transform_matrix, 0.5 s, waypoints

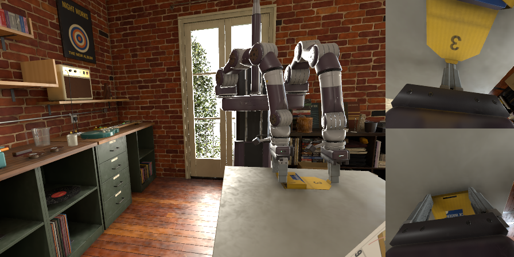R 434 -26 893, 0 1 -100, -100 9 0, 87. L 453 171 878, 1 7 -100, -100 9 0, 0. Base. Camera 1190 -308 1211, -98 -7 -16, -7 100 -4
right matrix: -0.094 -0.996 0.005 0.434 -0.996 0.094 0.006 -0.026 -0.006 -0.004 -1.000 0.893; gripper: 0.087
left matrix: -0.094 -0.996 0.010 0.453 -0.993 0.094 0.073 0.171 -0.073 -0.003 -0.997 0.878; gripper: 0.000
base: 0.000 0.000 0.000

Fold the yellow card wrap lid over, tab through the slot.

right matrix: -0.097 -0.995 0.006 0.434 -0.995 0.097 -0.007 -0.027 0.006 -0.007 -1.000 0.884
left matrix: -0.085 -0.996 0.009 0.456 -0.994 0.085 0.070 0.171 -0.070 -0.003 -0.998 0.877
